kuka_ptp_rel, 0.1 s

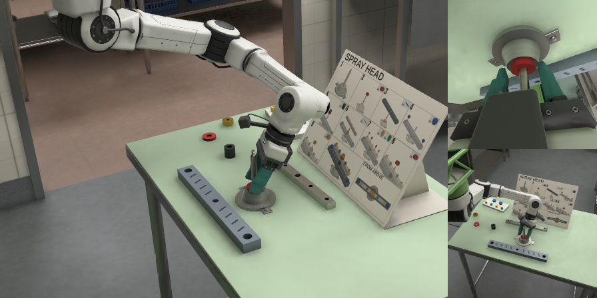R joints -17 70 104 90 -93 -92 -56, 618 -217 51, -45 15 -88, -32 -95 0, 52. Torso joints 493. Base. Camera -1 -1540 935, 34 81 -47, 91 -41 -6

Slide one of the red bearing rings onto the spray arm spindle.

PTP_REL {A1 -0.17, A2 0.75, A3 -0.91, A4 1.08, A5 -0.75, A6 -0.89, A7 -0.81}
GRIP(52.9)
